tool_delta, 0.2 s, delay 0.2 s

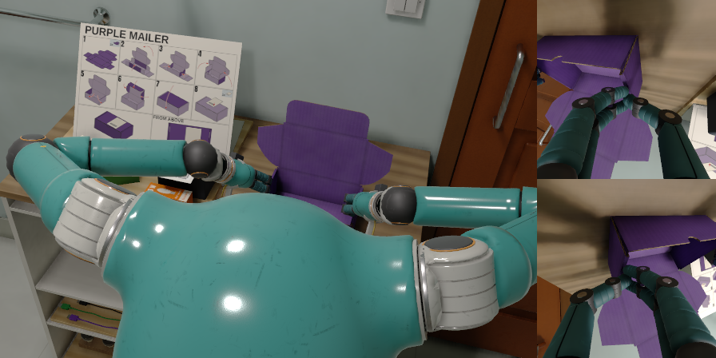R 227 906 984, -18 69 70, -96 -29 3, 0, tips 0 -2 141, 12 4 147, -12 3 147. L 18 902 1046, 53 69 49, -82 27 50, 0, tips 0 4 144, 12 -5 146, -12 -4 147. Base. Camera 995, 2 64 76, 100 -4 0

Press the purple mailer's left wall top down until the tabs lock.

R504498505500500500501t500498501i500500501m500502500 L509503509t500500500i500501500m500502499
